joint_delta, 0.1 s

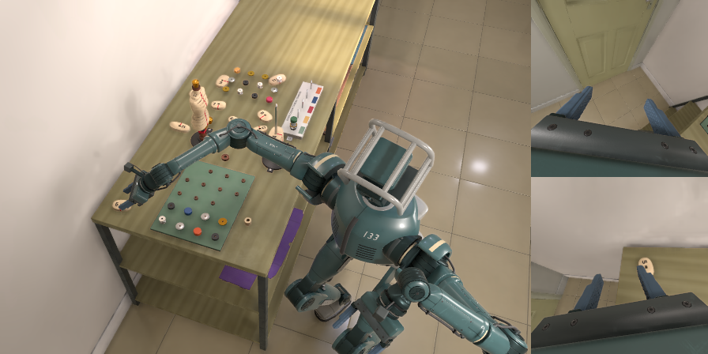R joints 119 71 -123 72 -116 55 55, 569 -648 156, 53 -50 -68, -69 -73 0, 60. L joints 138 64 -87 113 -83 88 43, 433 258 397, 72 -13 -68, -17 -98 0, 91. Torso joints 244. Base. Camera 877 468 1585, -41 -48 -78, -76 65 0

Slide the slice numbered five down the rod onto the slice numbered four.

R440504498431523423471500 B500500500
